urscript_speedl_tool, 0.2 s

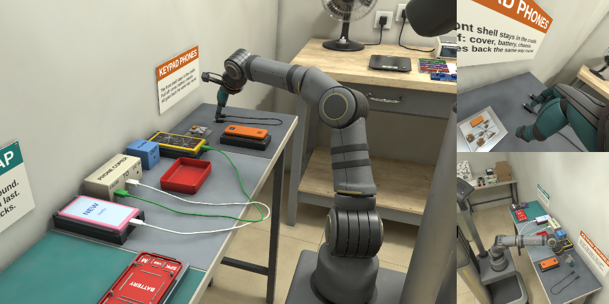R -30 469 1160, -29 96 2, 7 0 100, 29, tips 12 11 105, 12 68 105, 5 36 62. Base. Camera 1377, 0 46 89, 100 0 0

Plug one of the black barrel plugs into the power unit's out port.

speedl(in_tool([-0.023, 0.083, 0.011, 0.06, -0.01, -0.08]), a=5)
rq_move(163)
set_thumb([0.000, 0.000, 0.000])
set_index([0.000, 0.000, 0.000])
set_middle([0.000, 0.000, 0.000])
set_base([0.000, 0.000, 0.00])
